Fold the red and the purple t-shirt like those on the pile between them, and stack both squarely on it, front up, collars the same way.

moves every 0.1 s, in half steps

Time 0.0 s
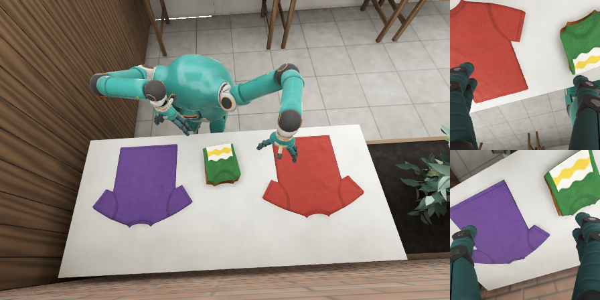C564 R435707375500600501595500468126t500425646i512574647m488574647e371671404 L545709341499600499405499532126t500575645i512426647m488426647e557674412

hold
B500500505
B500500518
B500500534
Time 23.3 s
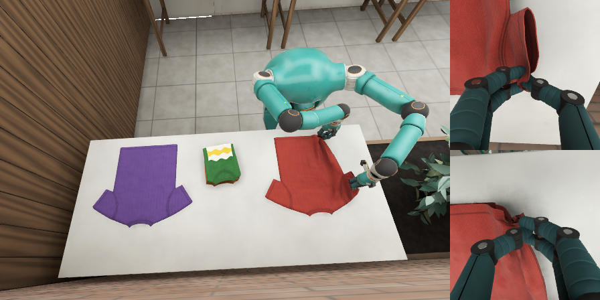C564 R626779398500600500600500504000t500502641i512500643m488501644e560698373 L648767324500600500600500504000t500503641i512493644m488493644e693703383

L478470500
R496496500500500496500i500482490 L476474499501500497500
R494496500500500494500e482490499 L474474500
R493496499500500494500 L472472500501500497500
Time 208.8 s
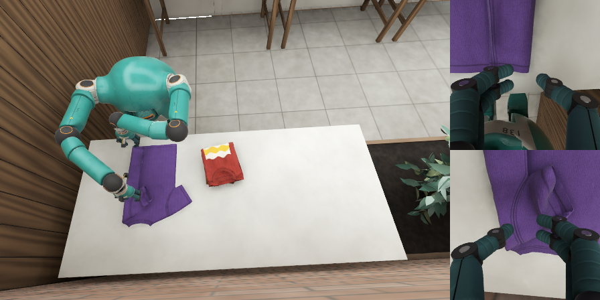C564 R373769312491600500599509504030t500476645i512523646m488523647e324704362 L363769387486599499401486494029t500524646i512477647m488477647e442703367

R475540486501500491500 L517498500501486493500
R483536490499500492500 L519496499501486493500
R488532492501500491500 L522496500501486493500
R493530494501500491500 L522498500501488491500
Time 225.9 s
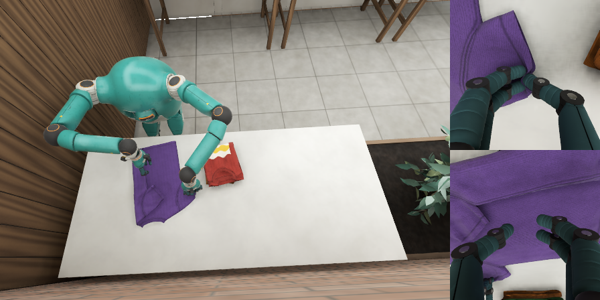C564 R389768353500600500490500599030t500476645i512523646m488523647e316700363 L449786326495600499598505521000t500506643i512493645m488494645e489709388

R514500533500468500500
R513502532500468500500
R514500533500466500500
R514500533500466500500
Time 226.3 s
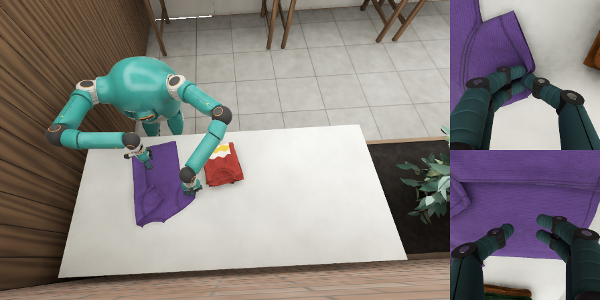C564 R391768361500600500465500594030t500476645i512523646m488523647e318700363 L449786325495600499598505521000t500506643i512493645m488494645e489709388

R515502531501468502500
R514502529501468502500e515500500
R514502529500468500500e518498501
R513502527500470500500e516496502
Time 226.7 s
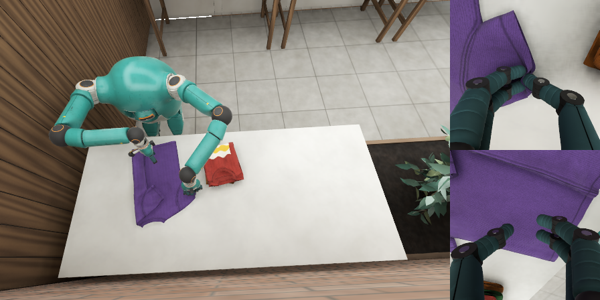C564 R394769367500600500443500582030t500476645i512523646m488523647e321700363 L449786325495600499598505521000t500506643i512493645m488494645e489709388

R513502527501472502500
R514502529501472502500
R516504528501472502500
R515506526501472502500
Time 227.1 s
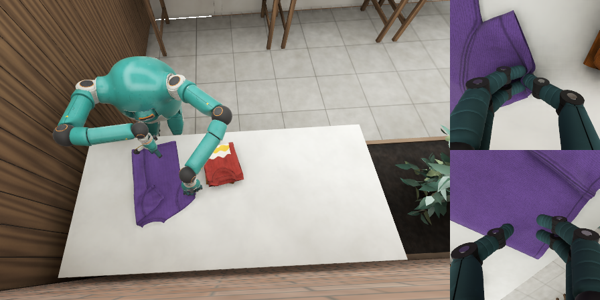C564 R397769373499600500427499568030t500476645i512523646m488523647e326701363 L449786326495600499598505521000t500506643i512493645m488494645e489709388

R510504515
R504500505500494500500
R500500500
hold
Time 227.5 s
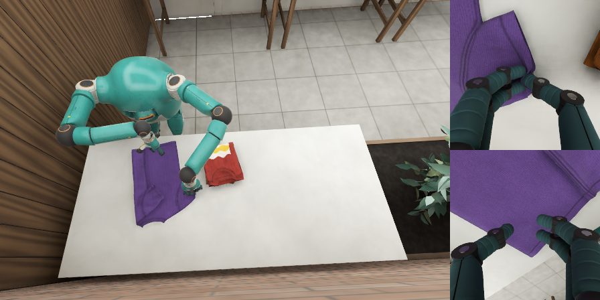C564 R399770376498600500421499562030t500476645i512523646m488523647e328701363 L449786325495600499598505521000t500506643i512493645m488494645e489709388

R501500502
R506502510500488500500
R515504522501476502500
R518508527501472502500
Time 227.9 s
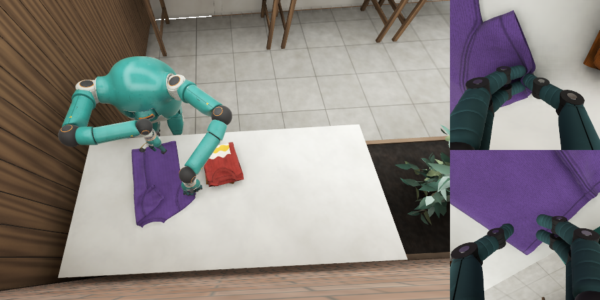C564 R401770379498600500415498552030t500476645i512523646m488523647e330702364 L449786325495600499598505521000t500506643i512493645m488494645e489709388

R519508527501472502500
R519508525501470502500
R519508525501470502500e526504505
R519508525501470502500e526500507
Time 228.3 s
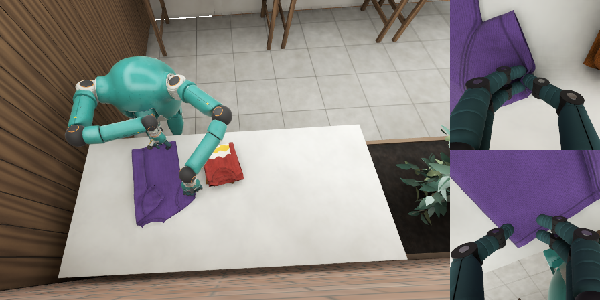C564 R405772384496600500405497532030t500476645i512523646m488523647e336704364 L449786325495600499598505521000t500506643i512493645m488494645e489709388

R521508524500472500500
R521510524500472500500
R521510524501470502500
R521510526501470502500
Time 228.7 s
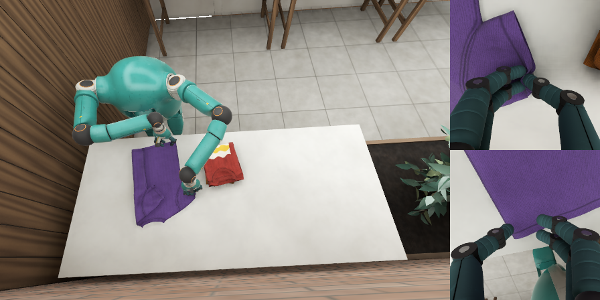C564 R408774389496600500401496513030t500476645i512523646m488523647e342705366 L449786325495600499598505521000t500506643i512493645m488494645e489709388

R522510523501472502500
R522510521501472502500
R522508521501472502500
R512506514500484500500
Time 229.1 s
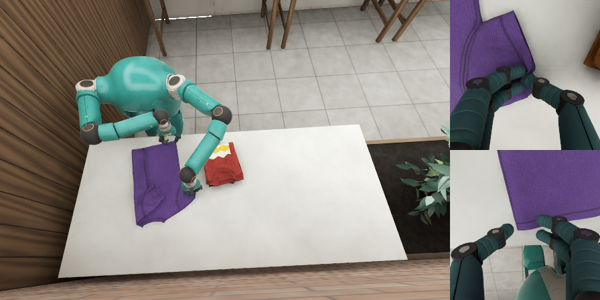C564 R414776394494600499401494490030t500476645i512523646m488523647e348707368 L449786326495600499598505521000t500506643i512493645m488494645e489709388

R504502505
hold
R499500498500500500500
hold
R500500500
R500502500
R501508502
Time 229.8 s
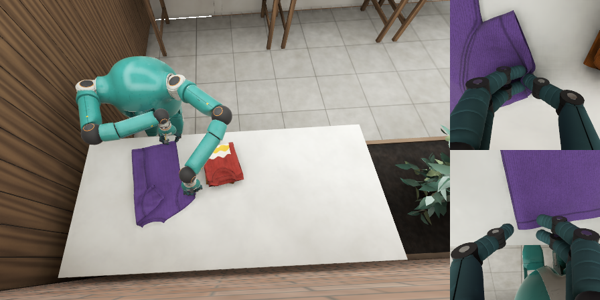C564 R414776394495600499401495489030t500476645i512523646m488523647e349708368 L449786325495600499598505521000t500506643i512493645m488494645e489709388

R501516502
R503520501
R502520499e504502500
R500518500e500502500
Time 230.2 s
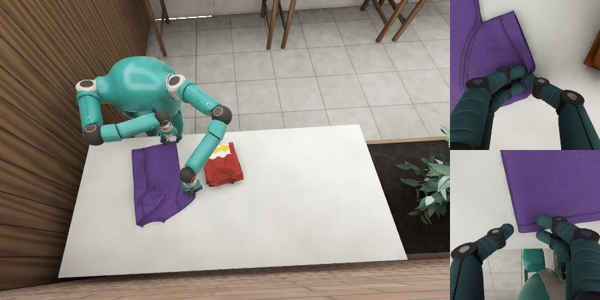C564 R414780395495600499401495489030t500476645i512523646m488523647e350709368 L449786325495600499598505521000t500506643i512493645m488494645e489709388

R500516500
R500514500
R499514498
R500514500
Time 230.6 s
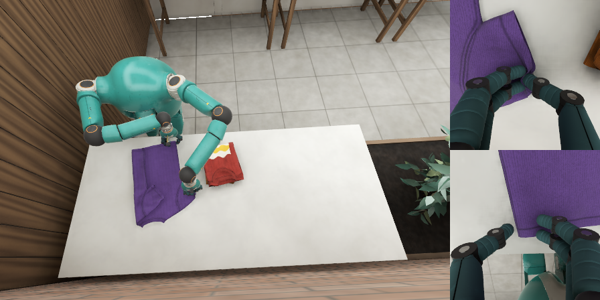C564 R414783395495600499401495489030t500476645i512523646m488523647e350711368 L449786325495600499598505521000t500506643i512493646m488494645e489709388

R500512500
R502510499
R502510499
R500506500
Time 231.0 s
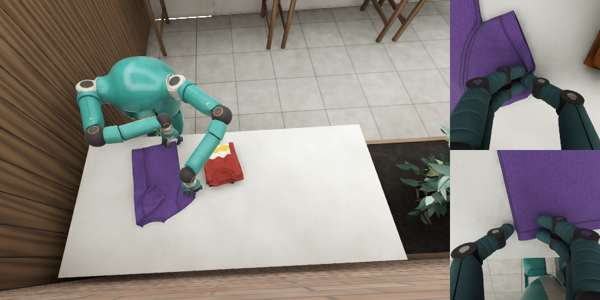C564 R414785395495600499401495489029t500476645i512523646m488523647e350712368 L449786325495600499598505521000t500506643i512493646m488494645e489709388

hold
hold
R497502499t500502500i500498500m500498500
R496502500t500503499
R494502500t500507498i500495499m500495499
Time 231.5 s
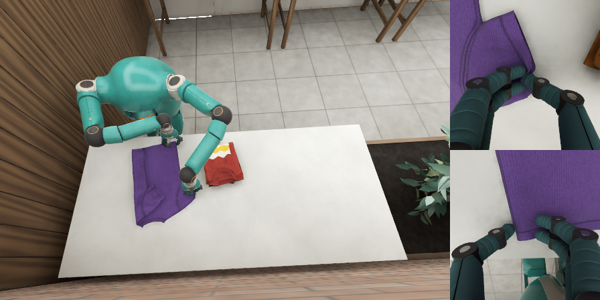C564 R413786395495600499401495489026t500478645i512521646m488521646e350712368 L449786325495600499598505521000t500506643i512493645m488494645e489709388

R493502499t500508498i500494499m500494499
R495502498t500510497i500492498m500492498
R496502500t500499502i500499501m500499501
R496500500t500499502i500498501m500498501
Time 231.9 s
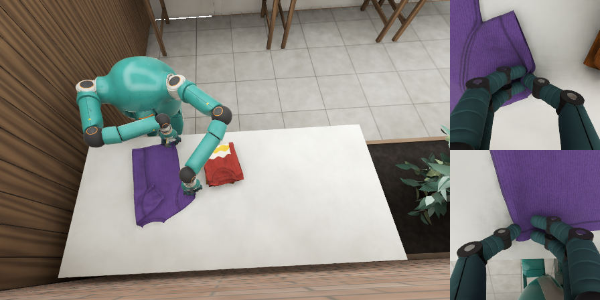C564 R412786395495600499401495489014t500485644i512516646m488515645e349712367 L449786325495600499598505521000t500506643i512493646m488494645e489709388

R496500500t500499501
R495500498t500507498i500495499m500495499
R495502498t500512495i500491497m500492497
R496502500
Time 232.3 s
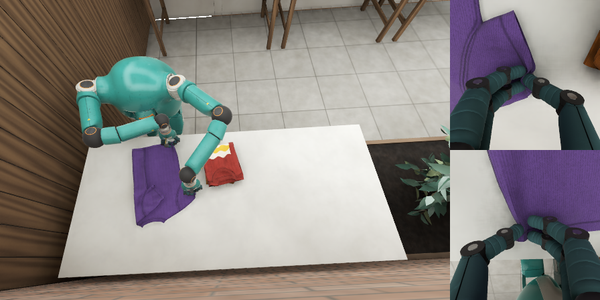C564 R411786394495600499401495489000t500492642i512510644m488509644e348712367 L449786325495600499598505521000t500506643i512493645m488494645e489709388

R496500500t500507498i500494498m500494498
R496500500i500496499
R496500500
R496500500t500504499i500496499m500495499
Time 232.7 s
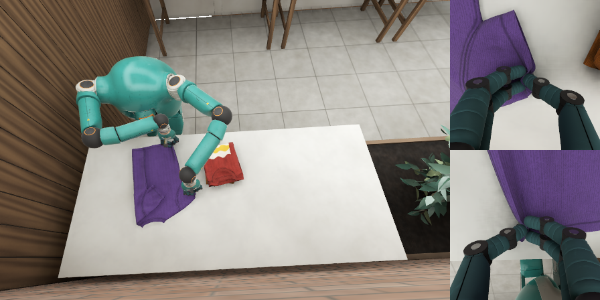C564 R410786394495600499401495489000t500494642i512507644m488508644e347712366 L449786325495600499598505521000t500506643i512493646m488494645e489709388

hold
Rt500505499
Rt500505498i500496499m500495498
Rt500506498m500494498
Ri500495499
Ri500495498
Rt500507497i500494498m500493498
R500500500 L500500500
R499496498 L497492499
